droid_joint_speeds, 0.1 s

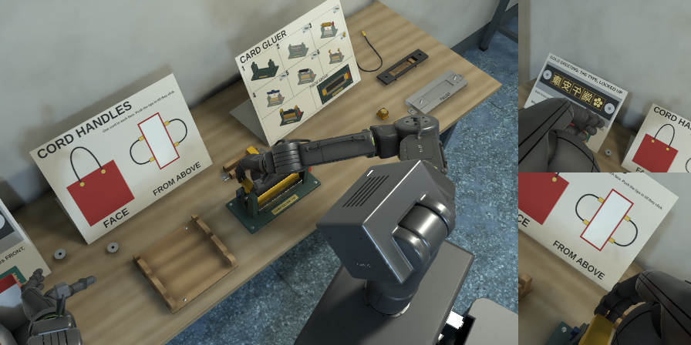R joints 22 63 -44 116 29 -61 72, 484 -283 150, 4 17 -99, 96 -29 -1, 30, tips 13 18 104, 20 60 105, 5 60 105, -8 36 47, -18 35 43. L joints 51 68 -33 121 72 -60 94, 528 212 449, 24 -79 -57, -91 -39 16, 81, tips 13 10 103, 18 -89 104, 3 -89 105, -11 -90 102, -24 -88 86. Torso joints 840. Base. Camera 51 346 1303, 31 -48 -82, -84 -54 0

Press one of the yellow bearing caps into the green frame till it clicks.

[-0.10, -0.07, -0.03, -0.09, -0.14, 0.11, 0.04, 0.80, 0.000, 0.000, 0.000, 0.000, 0.000, 0.000, 0.000, 0.000, 0.000, 0.000, 0.000, 0.000, 0.000, 0.000, 0.000, 0.00, 0.00, 0.00, 0.00, 0.00, 0.00, 0.00, 0.00, 0.000, 0.000, 0.000, 0.000, 0.000, 0.000, 0.000, 0.000, 0.000, 0.000, 0.000, 0.000, 0.000, 0.000, 0.000, 0.000, 0.000, 0.000, 0.00]
